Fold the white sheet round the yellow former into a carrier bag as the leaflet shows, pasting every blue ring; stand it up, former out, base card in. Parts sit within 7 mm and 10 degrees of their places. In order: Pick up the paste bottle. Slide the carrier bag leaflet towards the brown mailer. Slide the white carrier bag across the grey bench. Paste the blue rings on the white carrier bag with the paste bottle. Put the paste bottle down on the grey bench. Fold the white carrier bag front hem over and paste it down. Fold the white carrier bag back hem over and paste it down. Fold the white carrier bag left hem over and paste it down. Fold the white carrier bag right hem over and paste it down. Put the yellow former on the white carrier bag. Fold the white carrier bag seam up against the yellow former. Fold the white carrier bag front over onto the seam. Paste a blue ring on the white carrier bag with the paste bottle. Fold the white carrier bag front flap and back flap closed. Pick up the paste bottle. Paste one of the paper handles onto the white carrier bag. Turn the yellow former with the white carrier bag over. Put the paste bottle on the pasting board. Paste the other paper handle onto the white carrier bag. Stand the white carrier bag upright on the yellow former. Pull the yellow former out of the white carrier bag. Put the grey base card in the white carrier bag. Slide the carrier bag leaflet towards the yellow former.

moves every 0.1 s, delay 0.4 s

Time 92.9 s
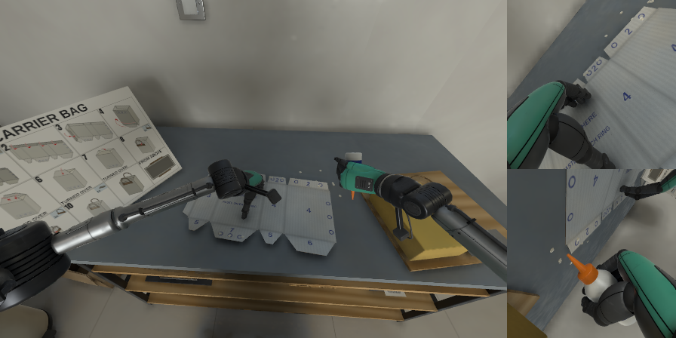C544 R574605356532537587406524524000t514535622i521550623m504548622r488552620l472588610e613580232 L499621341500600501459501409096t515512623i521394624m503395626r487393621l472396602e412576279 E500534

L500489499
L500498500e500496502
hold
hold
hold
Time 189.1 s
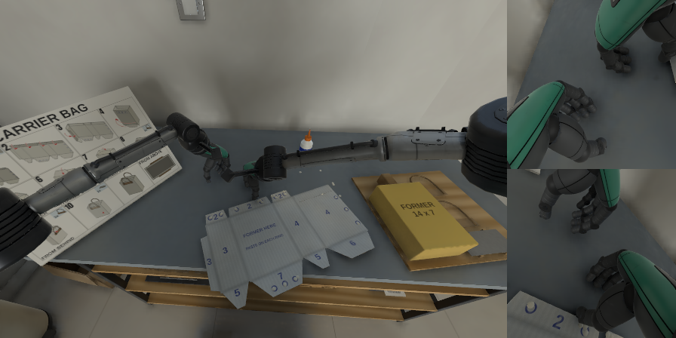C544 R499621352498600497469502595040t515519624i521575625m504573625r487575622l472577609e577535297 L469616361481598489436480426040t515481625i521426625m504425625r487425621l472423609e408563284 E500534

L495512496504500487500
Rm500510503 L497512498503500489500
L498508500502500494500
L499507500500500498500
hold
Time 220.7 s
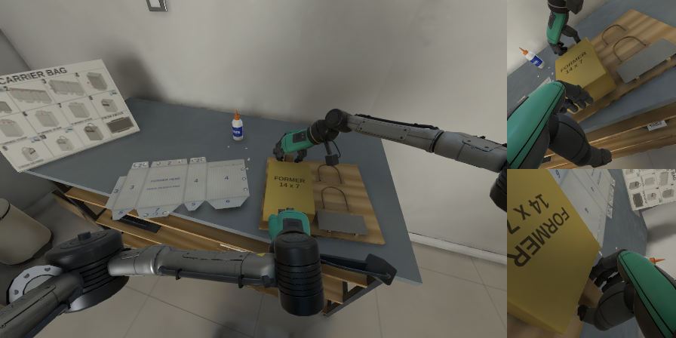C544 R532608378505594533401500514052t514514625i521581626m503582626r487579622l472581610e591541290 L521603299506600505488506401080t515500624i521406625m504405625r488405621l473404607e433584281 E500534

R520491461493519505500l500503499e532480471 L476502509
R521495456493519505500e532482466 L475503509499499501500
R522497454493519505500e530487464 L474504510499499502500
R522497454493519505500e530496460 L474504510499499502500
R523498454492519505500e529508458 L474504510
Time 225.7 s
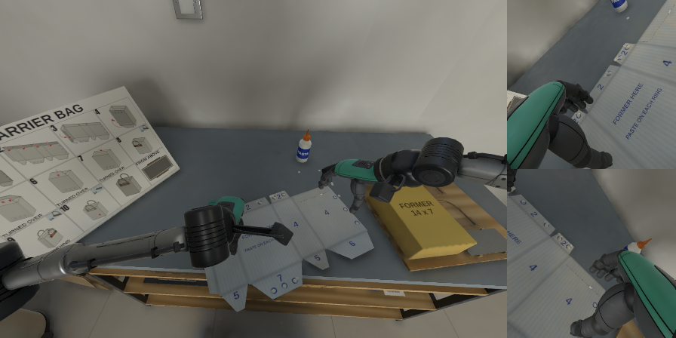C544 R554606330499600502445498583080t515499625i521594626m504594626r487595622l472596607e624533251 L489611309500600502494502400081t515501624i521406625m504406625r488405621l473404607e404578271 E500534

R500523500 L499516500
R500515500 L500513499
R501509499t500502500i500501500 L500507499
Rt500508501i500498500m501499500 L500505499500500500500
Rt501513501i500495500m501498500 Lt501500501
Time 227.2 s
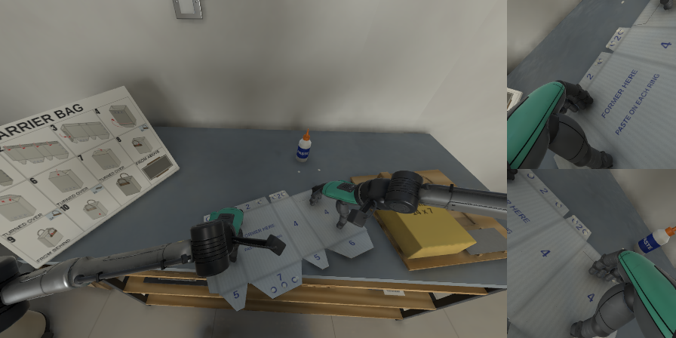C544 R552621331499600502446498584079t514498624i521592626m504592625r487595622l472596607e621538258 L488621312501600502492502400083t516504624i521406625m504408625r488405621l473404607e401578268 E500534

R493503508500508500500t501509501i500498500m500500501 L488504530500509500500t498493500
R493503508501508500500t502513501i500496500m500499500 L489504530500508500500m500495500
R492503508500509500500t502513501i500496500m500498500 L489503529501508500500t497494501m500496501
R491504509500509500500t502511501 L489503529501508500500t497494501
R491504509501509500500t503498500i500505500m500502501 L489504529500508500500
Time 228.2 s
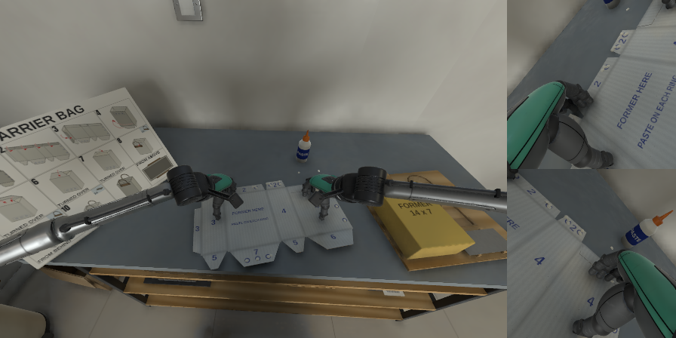C544 R544621340500600502476498597078t513499624i521593626m504591625r487595622l472596607e614542269 L478621343501600502461502408081t516500624i521406625m505403625r488405621l473404607e396569272 E500534

Rt506501501
R500500501500500500500 L500501501500500500500m500501500
Rt506502501
Lt497496500m500502500
Rt502503500 L499501500
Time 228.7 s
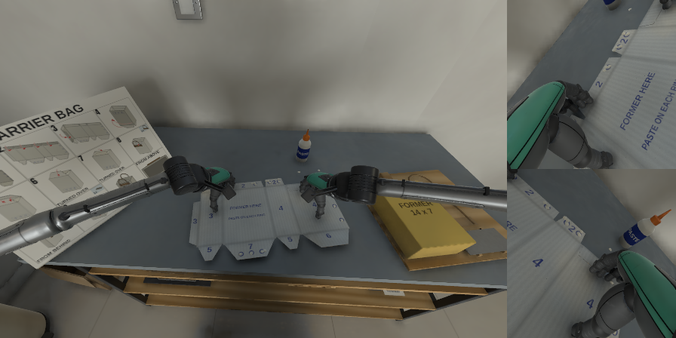C544 R544621340500600502477498597082t513498624i521594626m504595625r487595622l472596607e614542269 L477621344501600502459502409081t516501624i521406625m504404625r488405621l473404607e396568272 E500534

Rt501503500m500499500
Rt500503500m500498500 Lt499498500
Lt500499500
Rt499502500
Rt498502500 Lt501500500
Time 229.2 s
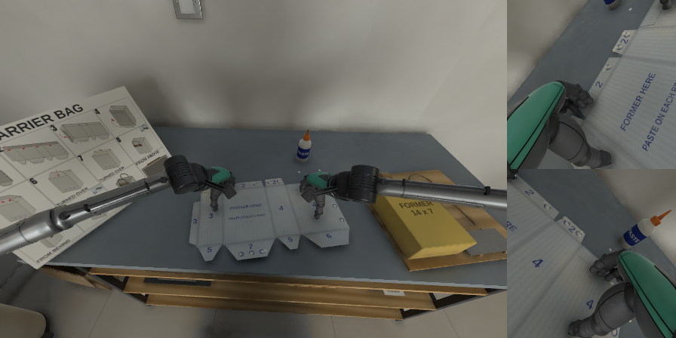C544 R544621340500600502477498597082t518499624i521594626m504596625r487595622l472596607e614542269 L477620344501600502459502409078t513498625i521406625m504405625r488405621l473404607e396567272 E500534

hold
Rt498502501 Lt501500500
R500501500t498501501 Lt501501500
hold
Rt497501500
Lt501502500
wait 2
R496488502499497499500t497500499 L500493498500499500500t501502500
R490477504497494497500 L499486497500498500500t501502500
R478477508496492496500t500499500 L497482495500497500500
R469488511496492496500t501499500 L495486492500497500500
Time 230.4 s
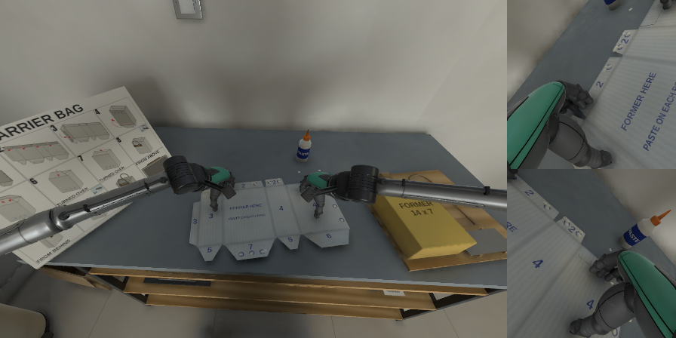C544 R544621340500600502477498597080t516500625i521594626m504595625r487595622l472596607e614542269 L477620344501600502459502409079t514499625i521406625m504406625r488405621l473404607e396567272 E500534

R462494513496493497500e471494531 L493491489500497500500
R460496514496493497500t501500500e467494531 L492494486500498500500t500499500
R460497514496493497500e465496529 L491496483500498500500
R460497514496493497500e463498527 L490498481500497500500
R460497514497493497500 L490501482500497500500
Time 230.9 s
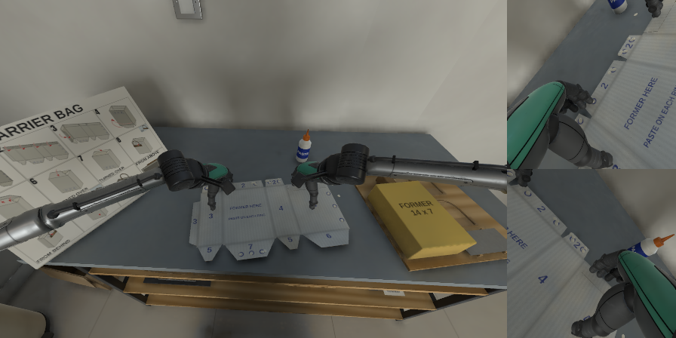C544 R534613344505600496467505594080t514500624i521594626m504595625r487595622l472596607e605538279 L475614341501600502463502407081t515501625i521406625m504406625r488405621l473404607e393565270 E500534

R460497514497493497500 L490502484500498500500
R462499513497493497500 L492506486
R465502512497494497500 L494509489499499500500
R475513509498496498500 L496514492
R485523505499497499500e479510505 L498517496500499500500
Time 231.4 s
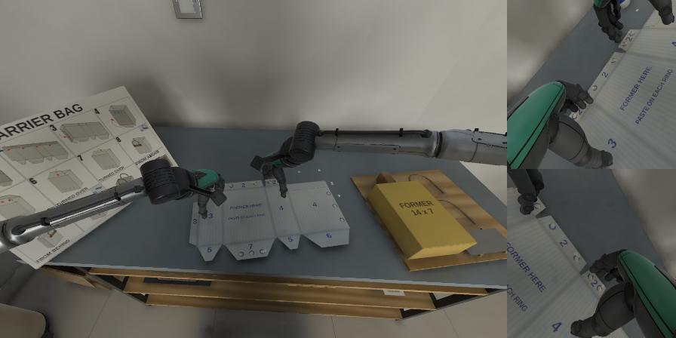C545 R513611351512599489456515588080t515500624i521594626m504595625r487595622l472596607e586537293 L470613332501600503468503405080t515500625i521406625m504406625r488405621l473404607e387563263 E500534

R494523501 L499517498
R498515499 L501515499
R501509498 L501509499
R502509498i501502499
hold
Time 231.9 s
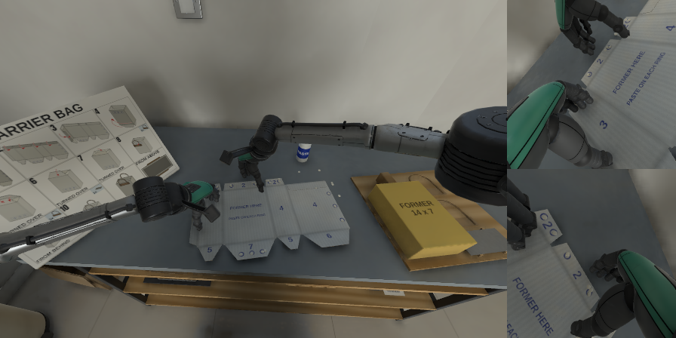C545 R499618356517598486449521583080t515500624i521593626m504595625r487595622l472596607e571541298 L468621328501600503470503405080t515500625i521406625m504406625r488405621l473404607e386565260 E500534

hold
R502505495 L498509499t503500500m500499500
R503503491
R502503491 Lt503499500
R501502494i502498501
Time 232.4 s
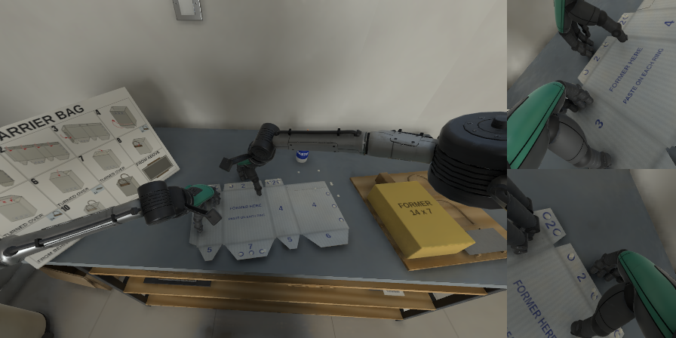C544 R498619357515598488449518584079t515500624i520593625m504594625r487595622l472596607e571542298 L468621329501600502469502405080t513501624i521406625m504406625r488405621l473404607e386565261 E500534

R501500496i502497501 Lt503499501
R501498497i502495501
R501497498i501495501 Lm500498501
R501495499i500496501 Lt503498501
R501495498
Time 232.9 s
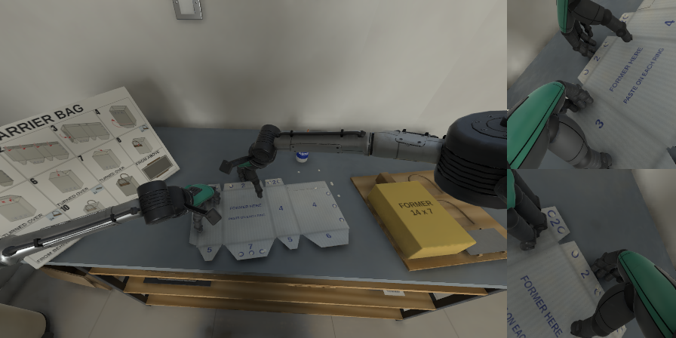C544 R499619354516598488449519584082t515500624i521598624m504595625r487595622l472596607e573541298 L468621329501600502469502405081t514501624i521406625m504406625r488405621l473404607e386565261 E500534

R501496497i500495501 Lt504498501m499498501
R501497496i500494501
R501498494i500493501 Lt504498500
R501499493i500491501
R501500491
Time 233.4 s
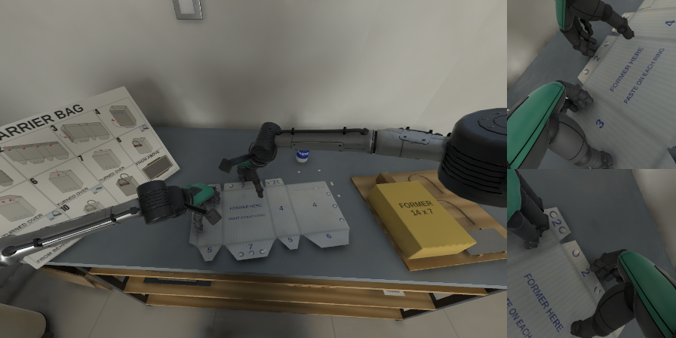C544 R500617352517598487449520584082t515500624i522597625m504595625r487595622l472596607e574540297 L468621329501600502469502405080t514501625i521406625m505406625r488405621l473404607e386565261 E500534

R501501490i501489501 Lm499498500
R501501489 L499509499
R501502487i502488502 Lt504494501
R500503485e504497499 Lm499498501
R501507484i503487502e504498499 Lt503491501
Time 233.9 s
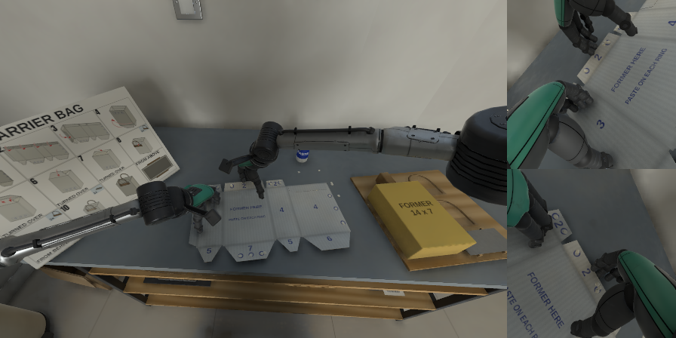C544 R500615350516598487449519584082t515500624i520598625m504595625r487595622l472596607e577539297 L468621328501600503469503405082t515503624i521406625m504406625r488405621l473404607e386565260 E500534

R501511484i503485502m500498500 Lt503490501
R501514486499498503500i504483502
R502518487500498506500i504481502m501495500 Lt504489501
R503520487500498507500i505479503m502494501
R503522487500498507500i505479502 Lt504488501m498498500
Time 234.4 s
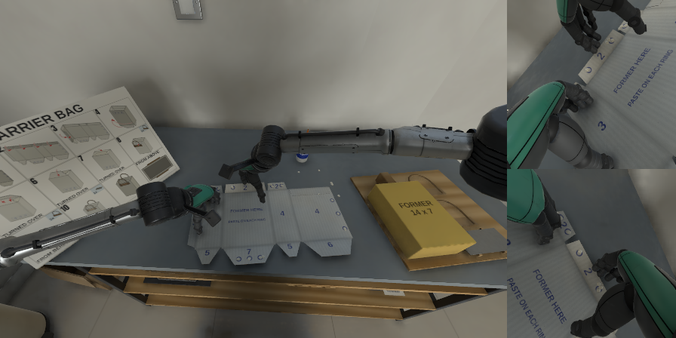C544 R501614345515598489450517585085t515500624i518601624m503598625r487595622l472596607e580537296 L468621328501600503469503405085t515505624i521406625m504406625r488405621l473404607e386565261 E500534

R503527487500498508500i506477503m503494502
R502531488500497508500i506476502m503493502 Lt504488502m498499501
R501530488497497504500i506476502 Lt504488502m499500501
R498519491i501502500m505482503r500498500 Lt504487502
Ri498514500m505479502
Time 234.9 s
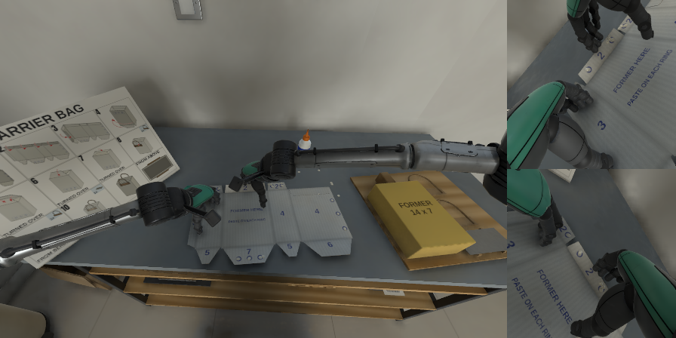C544 R501616344499600503449497586084t515500624i518600624m503597624r487595622l472596607e589542292 L468621328501600502469502405083t515503624i521406625m504404625r488405621l473404607e386565261 E500534

Ri498515499m506476501 Lt505486501
Rm506474501
R499511493499498501500m507472501 Lt504486501m499497500
Rt502501501m507470500 Lt504486501m500496500
Rt502503501m507469499
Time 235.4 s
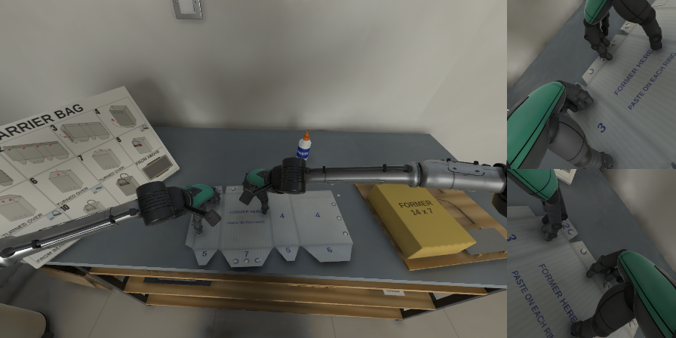C544 R502621343496600502448497585084t514499624i522588626m499607625r487595621l472596607e591545290 L468621328501600502469502405082t515503624i521406625m504407625r488405621l473404607e386565261 E500534

Rm502493498 Lm500497501
R500509496t505500500i500501500m502495498r500501500
R500505496t505499500i500502500m502498499r500502500l500501499
R499499497500500500500t506497500m502499499
R498495502497501497500m501500500
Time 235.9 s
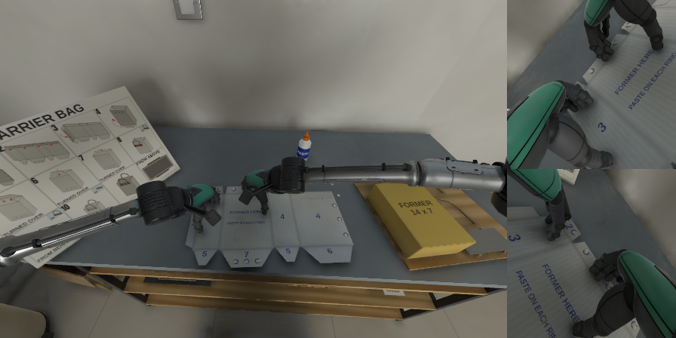C544 R502621342496600500447498585076t512499624i521594625m505586626r487595621l472596607e590545291 L468621328501600502469502405080t516501624i521406625m504405625r488405621l473404607e386565261 E500534

R496491507494503492500t501498500m501499500e482484511
R496490510492504489500t498499500m498507500
R496492512491504489500t497500500m498508500
R497497518492503491500m498506500
R497503522495502494500 Lt502487501
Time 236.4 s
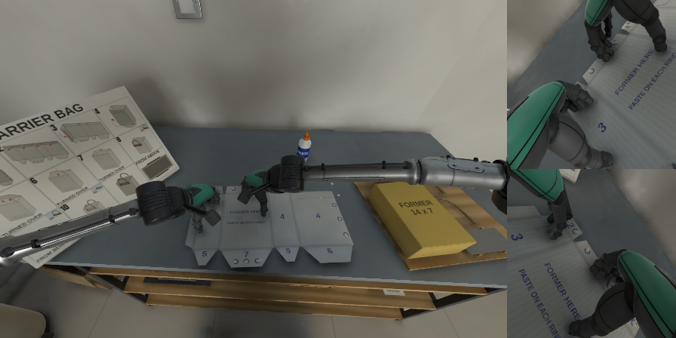C544 R501619341500600496448503586079t518498624i521596625m507588625r487597621l473594607e587542292 L468620328501600502469502405080t516501624i521406625m504405625r488405621l473404607e386565261 E500534

R498509514 Lm500498500
R500512502 Lt502487502
R501510497500500500500i500501500
R501509496i500501500
R501509497 Lt502488501
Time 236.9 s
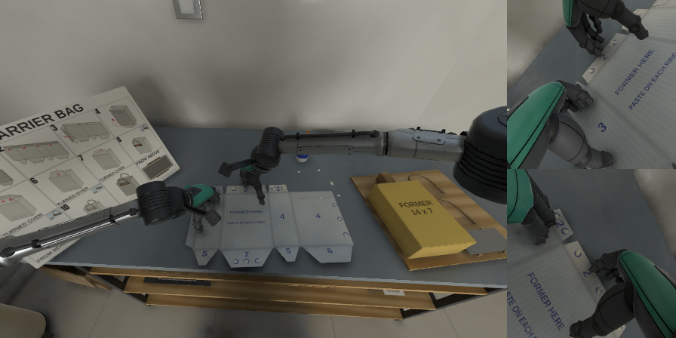C544 R500617349515597483455522587084t515497624i521596625m504596625r487597621l473594607e575540297 L468621328501600502469502405080t516501624i521406625m504405626r488405621l473404607e386565261 E500534

Lt501494501i500501500
Lt500494501i500503501m500501500
Lt500490501i500506501m500503500
Ri502499501 Lt500487501i500507501m500503500
R501508503m500501500 Lt500484500i500506500m500504500
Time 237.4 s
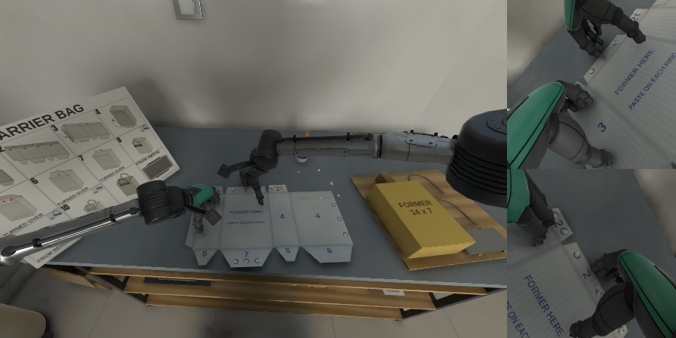C544 R500619348514598485455519587085t515497624i520597625m504596625r487597621l473594607e576540297 L468621328501600502469502405080t515500625i521406625m504405625r488405621l473404607e386565261 E500534

R501507507
R501507507 Lt501486500i500503500
Lt501489500i500499500
Ri500505499 Lt501492500i500498500m500499500
Ri500507499 Lt501494501i500497500
